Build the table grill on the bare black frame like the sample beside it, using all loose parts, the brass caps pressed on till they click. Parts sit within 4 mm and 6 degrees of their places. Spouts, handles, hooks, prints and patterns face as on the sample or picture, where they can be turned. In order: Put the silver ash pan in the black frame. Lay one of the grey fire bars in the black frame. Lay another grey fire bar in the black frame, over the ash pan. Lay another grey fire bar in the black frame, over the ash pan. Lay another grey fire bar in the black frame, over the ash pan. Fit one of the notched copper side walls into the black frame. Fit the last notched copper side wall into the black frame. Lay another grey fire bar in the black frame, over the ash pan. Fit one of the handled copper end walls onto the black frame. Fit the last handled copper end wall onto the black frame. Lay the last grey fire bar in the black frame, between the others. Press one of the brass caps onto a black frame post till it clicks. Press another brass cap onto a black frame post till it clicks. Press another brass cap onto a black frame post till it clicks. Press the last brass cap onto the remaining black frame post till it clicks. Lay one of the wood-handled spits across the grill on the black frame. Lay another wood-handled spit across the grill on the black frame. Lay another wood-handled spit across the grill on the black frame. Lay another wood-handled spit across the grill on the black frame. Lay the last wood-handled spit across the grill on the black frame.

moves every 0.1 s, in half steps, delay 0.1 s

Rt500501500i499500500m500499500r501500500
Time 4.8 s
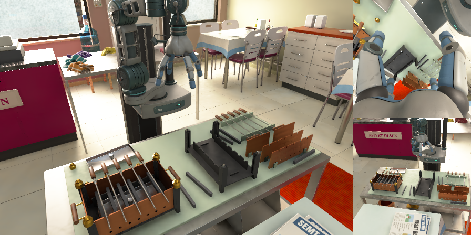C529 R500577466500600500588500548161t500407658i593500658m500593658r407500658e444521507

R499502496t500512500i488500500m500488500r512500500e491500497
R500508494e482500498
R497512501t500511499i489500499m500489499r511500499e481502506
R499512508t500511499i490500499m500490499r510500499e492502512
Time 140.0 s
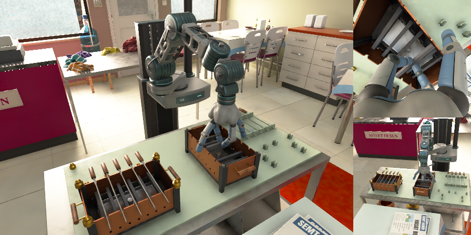C529 R537629425498600500544500410004t500489657i598500656m500512657r402500656e502534480

R498538499
R499526502
R500518500
R500510500
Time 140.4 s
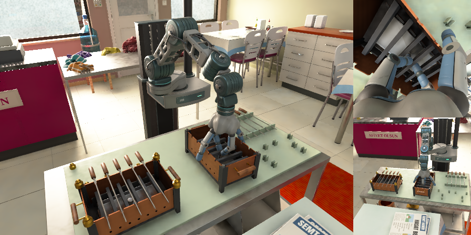C529 R537636425499600499544500410004t500489657i598500656m500512657r402500656e503537479

hold
hold
Rt500507497m500488494
Rt500500499m500499500
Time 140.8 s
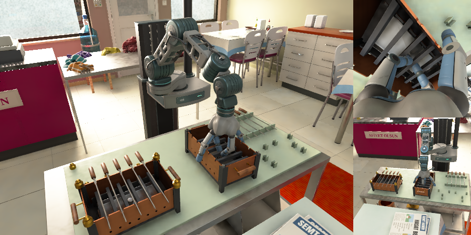C529 R537636425499600499544500410004t500489657i598500656m500512657r402500656e503537478

Rt500498500m500502500
Rt500497500m500503500
Rm500502499
hold
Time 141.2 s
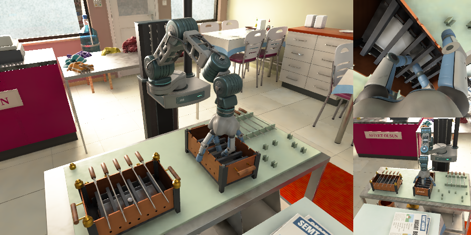C529 R537636425499600499544500410010t500486657i598500656m500515657r402500656e503537478

R500492500
R500474500
R500450500t500499500i505500498r495500498
R500428500i515500491m500500501r486500492
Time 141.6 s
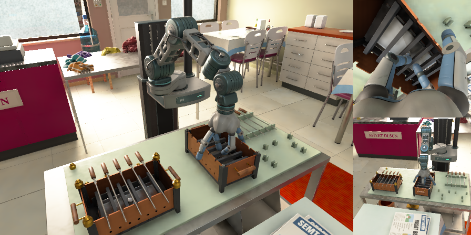C529 R537630425499600499544500410011t500485657i599500656m500515657r402500655e502535480

R500428500t500499500i515500491m500501501r485500491
R500446500t500499500i514500491r486500491
R500472500i513500490r488500491
R501490498i510500492r490500492
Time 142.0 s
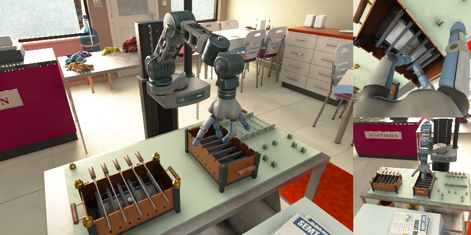C529 R537619425499600499544500410013t500484657i617500645m500516657r385500645e501531483

R500498500i507500494r492500494
hold
Ri502500498r497500498
Rt500496502i499500500m500504502r501500500
Rt500477506i492500506m500523506r508500506
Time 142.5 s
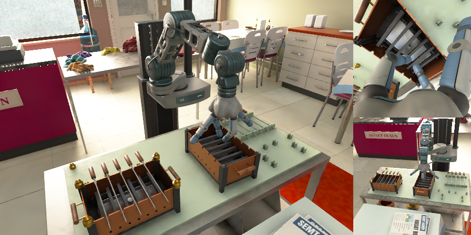C529 R537618425499600499544500410013t500484657i623500639m500516657r376500639e501531483

Rt500451507i482500513m500550507r518500513
Rt500444502i475500516m500566500r525500516
Rt500447494i478500513m500556494r522500513
Rm500534492
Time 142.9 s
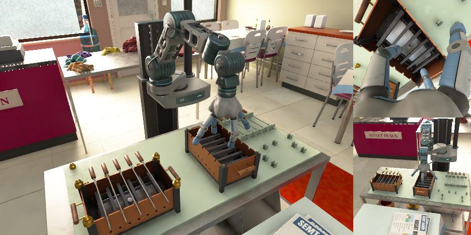C529 R537618425499600499544500410121t500430664i604500653m500570664r396500652e501531483

Rt500484495r507500503
hold
hold
R496482501t500511499i487500500m500489499r512500500
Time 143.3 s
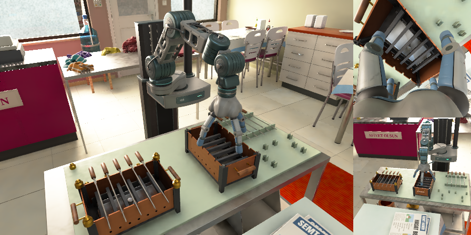C529 R537618425499600499544500410161t500407658i594500657m500593658r406500657e501531483

R485468501t500512500m500488500r512500500
R447468500t500511500i489500500m500489500r511500500
R404478500t500511500i490500500m500489500r511500500
R379488502t500511500i489500500m500489500r511500500
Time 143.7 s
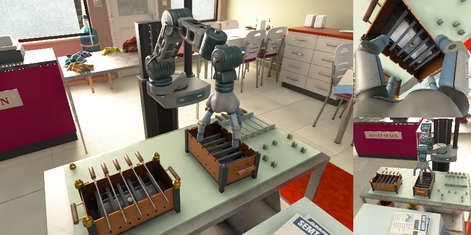C529 R530613425499600499544500410142t500420658i581500658m500580658r419500658e494527486

R372496504t500510500i489500500m500489500r511500500
R371500506502498501500t500511500i490500500m500489500r511500500
R370500503t500511500i490500500m500489500r511500500e429496522
R368500502t500511500i490500500m500489500r511500500
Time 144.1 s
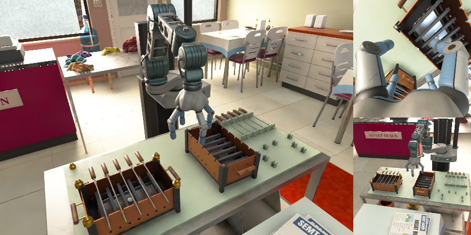C529 R502612426499600500545500411114t500434658i569500658m500567658r432500658e478525491

R370500503500500500500t500511500i489500500m500489500r511500500
R372500504500498500500t500511500i489500500m500489500r511500500
R370500503t500512500i489500500m500488500r512500500
R370500503t500512500i488500500m500488500r512500500
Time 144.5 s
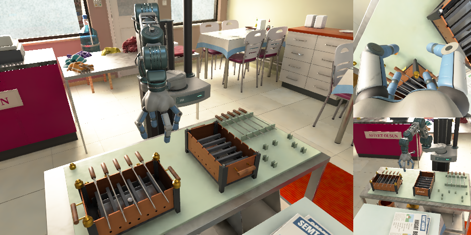C529 R474612426499600500546500411087t500448658i556500658m500554658r445500658e465524495

R370500503500500500500t500513499i488500499m500488499r512500499
R370500503t500513499i487500499m500487499r513500499
R370500503500500500500t500513500i487500500m500487500r513500500
R372500504500498500500t500512500i488500500m500488500r512500500e442520497
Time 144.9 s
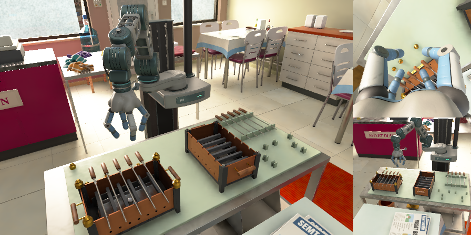C529 R445612427500600500546500411056t500465657i542500657m500540657r460500657e453526495

R372500504t500505500i488500500m500488500r512500500e441526494
R370500503t500505500i489500500m500495500r505500500e442528490
R370502501t500505500i490500500m500495500r505500500e441532486
R372512502t500505500i495500500m500495500r505500500e441540481
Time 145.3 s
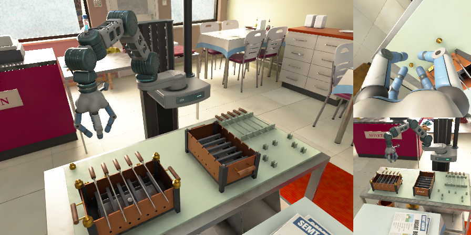C529 R417612428500600500547500412036t500474658i528500658m500528658r471500657e440533493

R378528504499498502500t500504500i495500500m500495500r505500500e441548479
R406556503t500502500m500495500r505500500
R436576501t500504499i494500498m500495498r505500498
R468572500t500500499i499500500m500498500r502500500
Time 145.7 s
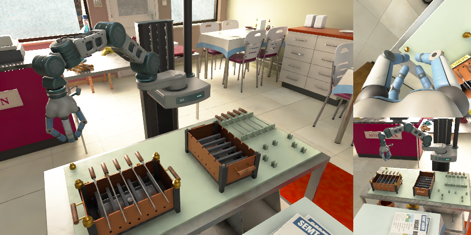C529 R394621429501600500548500412025t500479658i522500658m500523657r477500657e429543489

R490554499t500499500
R501530498
R503512499500500500500
hold
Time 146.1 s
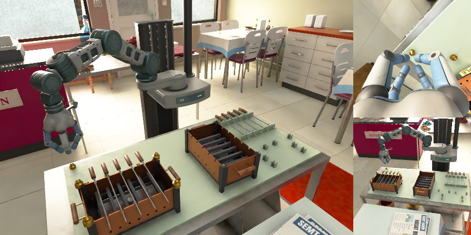C529 R391631428500600500548500412024t500478657i521500657m500521657r478500657e428546487

hold
hold
hold
R499518497
R499540497
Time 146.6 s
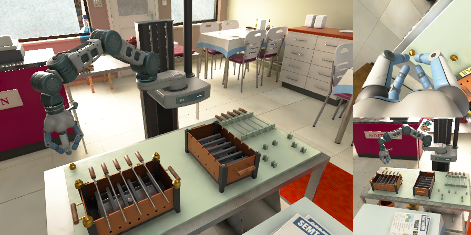C529 R391631428500600500548500412024t500478657i521500658m500521658r478500657e427547487

R499562497
R499572497
R500562500
R500542500
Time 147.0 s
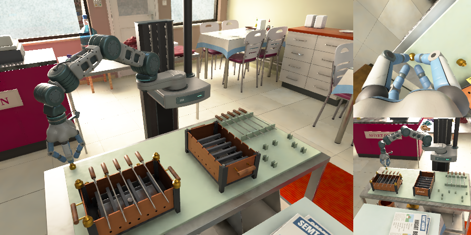C529 R391644428500600500548500412024t500478657i521500658m500521658r478500657e426553484

R500520500
hold
hold
Rt500505500i495500500m500495500r505500500
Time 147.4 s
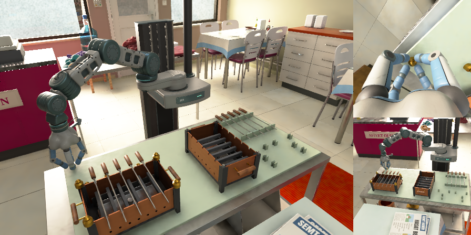C529 R391648427500600500548500412024t500478657i521500658m500521658r478500657e426554483

hold
Rt500505500i495500500m500495500r505500500
Rt500505500i495500500m500495500r505500500
Rt500505500i495500500m500495500r505500500
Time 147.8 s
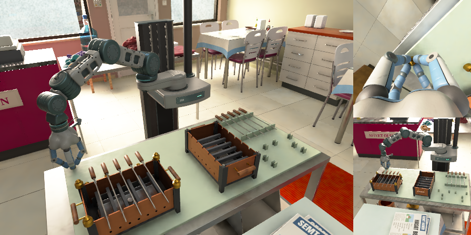C529 R391648427500600500548500412014t500484658i516500658m500517658r483500658e426554483

Rt500501499i498500499m500498499r502500499
Rt500507496i487500493m500487493r513500493
Rt500514491i477500485m500476485r523500485
Rt500519488i471500480m500471480r529500480
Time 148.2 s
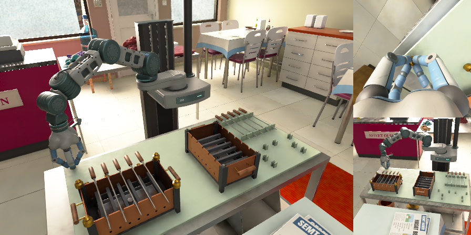C529 R391648428500600500548500412010t500486657i514500657m500515657r485500657e426554483

Rt500518489i472500481m500472481r528500481
Ri473500482r527500482
Rt500517490
hold
R500496500
R502480501
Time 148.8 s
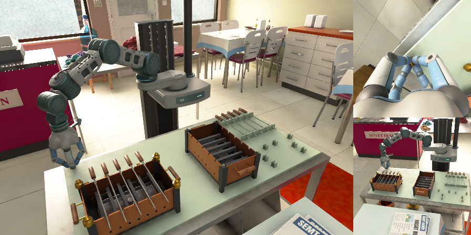C529 R391648427500600500548500412009t500486656i513500657m500514657r486500657e426554483

R504458501
R512422502e512462521
R526394505e522446529
R552386510e537434534
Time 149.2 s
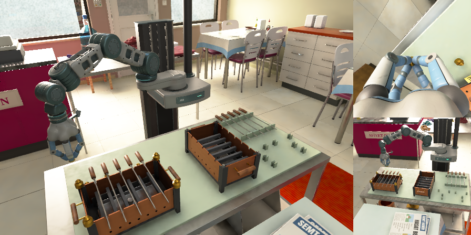C529 R393633428500600500548500412009t500486656i513500657m500514657r486500657e428545488

R578398514
R604424517
R620448521
R632474523
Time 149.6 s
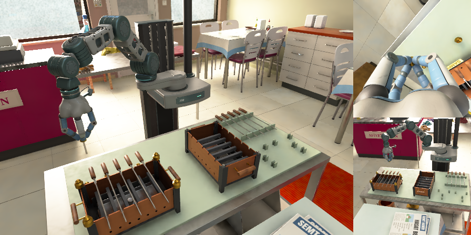C529 R414616432500600499548500412009t500486656i513500657m500514657r486500657e440531496

R636490524
R636498524
R634500524e549474530
R636500524e546480527
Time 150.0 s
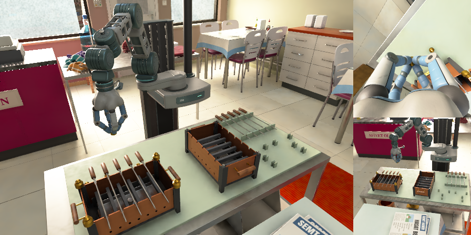C529 R443615437499600500548500412009t500486656i513500657m500514657r486500657e453523503

R633500525e545482522
R636500524e545486516
R634500524
R633500525
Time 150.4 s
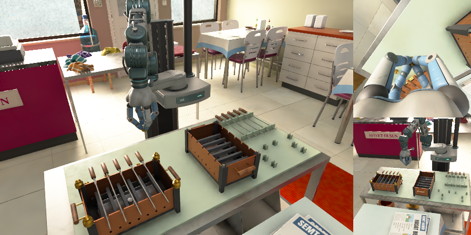C529 R472615442500600500548500412009t500486656i513500657m500514657r486500657e463520507

R632500523
R626500523
R614500521
R586502515
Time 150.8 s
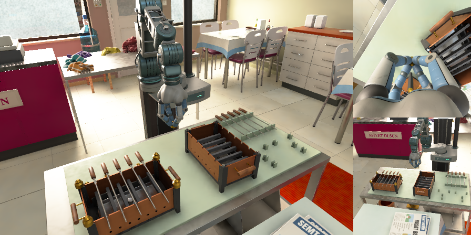C529 R498615447500600500548500412009t500486656i513500657m500514657r486500657e473518507

R554506510
R524508504
R506506500
R500502500
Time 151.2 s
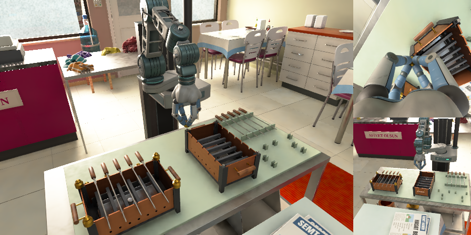C529 R506616448500600500548500412009t500486656i513500657m500514657r486500657e476519506

hold
hold
hold
R500506500
R500512500
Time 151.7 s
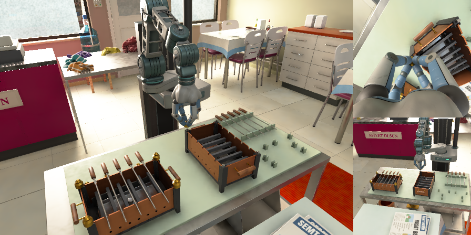C529 R506616448500600500548500412009t500486656i513500657m500514657r486500657e476519506

R500514500
R500512500
R500510500
R500508500
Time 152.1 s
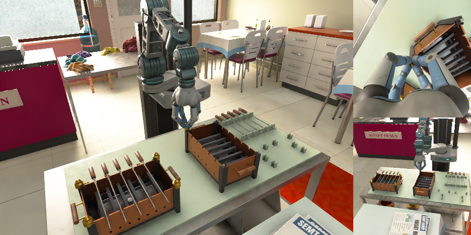C529 R506619448500600500548500412009t500486656i513500657m500514657r486500657e477519504

R500506500
hold
Rt500516491m500472481
hold
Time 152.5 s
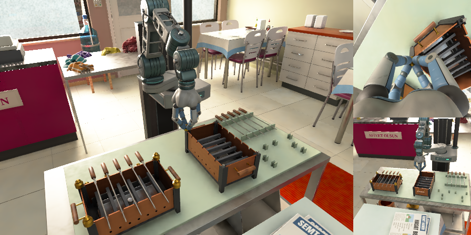C529 R506620448500600500548500412009t500486656i513500657m500514657r486500657e477519504

hold
R500506500
R500514500
R500518500
R500524500
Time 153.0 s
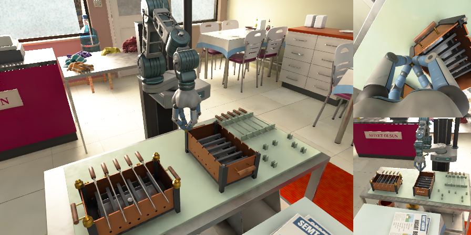C529 R506621448500600500548499412009t500486656i513500657m500514657r486500657e477519504

R500530500t500517490m500473482
R500534500
hold
hold
R500522500
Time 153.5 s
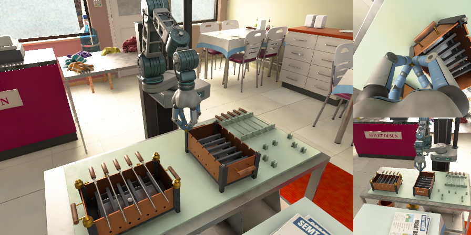C529 R506621448501600499548499412008t500486656i513500656m500514656r486500656e477519504

R500510500
R500502500
R500496500
R500494500
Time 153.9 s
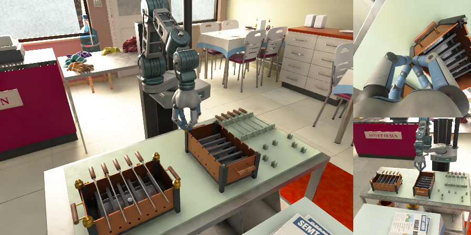C529 R506621448500600500548500412009t500486656i513500656m500514656r486500656e477519504

hold
hold
R500500500
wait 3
Rt500511494i483500490m500483490r517500490
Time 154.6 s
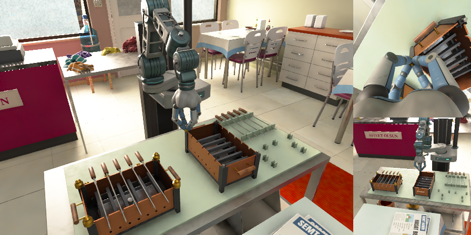C529 R506621448500600500548500412009t500486656i513500656m500514656r485500656e477519504

Rt500502500i497500499m500497499r503500499
Rt500498500i502500500m500502500r498500500
Rt500496500i504500500m500504500r496500500
hold
hold
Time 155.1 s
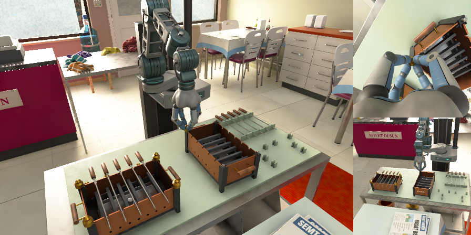C529 R506621448500600500548500412016t500482656i517500657m500518657r482500657e477519504

hold
Rt500498500i503500500m500502500r498500500
R500494500t500498501m500503501r498500501
R498476499t500498501i503500501
R486460493499498502500t500498501
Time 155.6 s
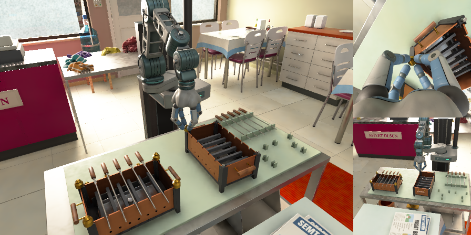C529 R506619448500600500548500412022t500480657i520500657m500520657r479500657e477519505

R458450481499494502500m500501500r499500500
R427456466499488504500
R404476454499484504500
R393494448499484504500
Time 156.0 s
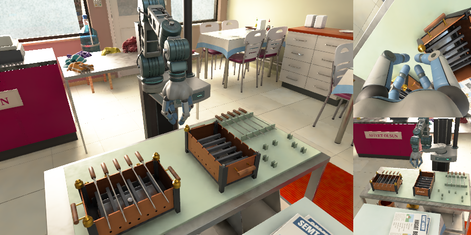C529 R492610442498600499555500416024t500479658i521500658m500521657r479500657e472518506

R391502447498482506500
R393510448498482506500
R397530449498484506500
R410552456498486506500
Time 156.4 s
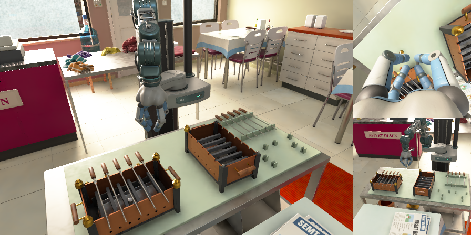C529 R469613430496600498565501424024t500479658i521500658m500521657r478500657e466522499

R433572468497490503500e476532460
R460576482497494503500e480532466
R482564491
R495542496
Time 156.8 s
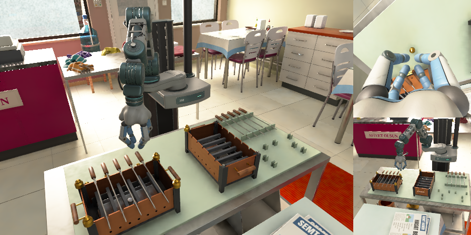C529 R458628426494600497569502428024t500479658i521500658m500521657r478500657e462528491

R501522498
R500508500
hold
hold
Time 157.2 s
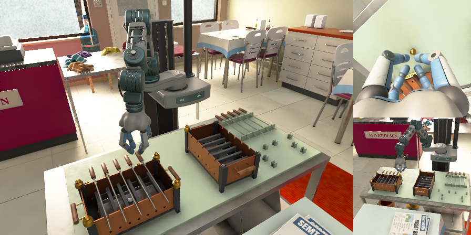C529 R458631425494600497569502427024t500479658i521500658m500521657r478500657e462529490

R502500501
hold
hold
R502500501
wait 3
R501520498
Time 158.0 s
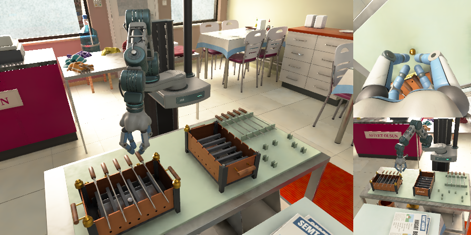C529 R458631425493600497569502427024t500479658i521500658m500521657r478500657e462529490

R499540497
R497562497
R495572496
R496562499
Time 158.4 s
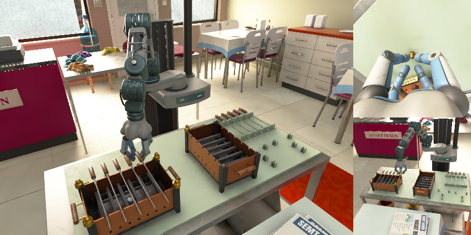C529 R458643425494600497569502428024t500479658i521500658m500521657r478500657e462534484

R498542499
R498518499
hold
R500500500
